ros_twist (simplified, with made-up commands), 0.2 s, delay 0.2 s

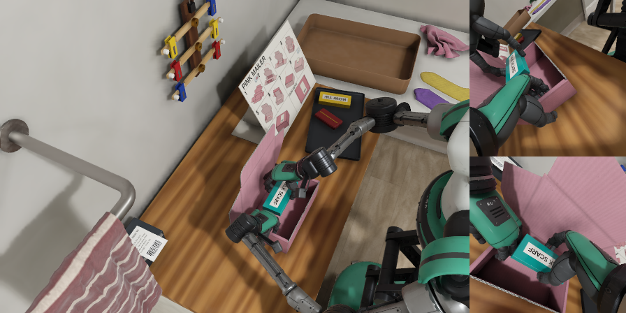R 488 -26 132, -1 1 -100, 99 -11 -1, 56, tips 14 12 124, 23 84 125, 6 82 125, -10 43 56, -22 42 51. L 487 95 54, -4 1 -100, 24 97 0, 38, tips 15 -20 124, 21 -73 126, 4 -73 125, -12 -73 121, -27 -76 109. Base. Camera 323 652 1195, 26 -56 -79, -93 -38 -4

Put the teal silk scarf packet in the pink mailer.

right_twist: {linear: {x: 0.002, y: -0.004, z: -0.184}, angular: {x: 0.00, y: 0.00, z: 0.00}}
right_gripper: {position: 0.041}
right_thumb: {thumb_x: 0.000, thumb_y: 0.000, thumb_z: 0.000}
right_index: {index_x: 0.000, index_y: 0.000, index_z: 0.000}
right_middle: {middle_x: 0.000, middle_y: 0.000, middle_z: 0.000}
right_ring: {ring_x: 0.000, ring_y: 0.000, ring_z: 0.000}
right_little: {little_x: 0.000, little_y: 0.000, little_z: 0.000}
left_twist: {linear: {x: 0.000, y: 0.000, z: 0.000}, angular: {x: 0.00, y: 0.00, z: 0.00}}
left_gripper: {position: 0.038}
left_thumb: {thumb_x: 0.000, thumb_y: 0.000, thumb_z: 0.000}
left_index: {index_x: 0.000, index_y: 0.000, index_z: 0.000}
left_middle: {middle_x: 0.005, middle_y: -0.004, middle_z: 0.000}
left_ring: {ring_x: 0.000, ring_y: 0.000, ring_z: 0.000}
left_little: {little_x: 0.000, little_y: 0.000, little_z: 0.000}
cmd_vel: {linear: {x: 0.000, y: 0.000}, angular: {z: 0.00}}
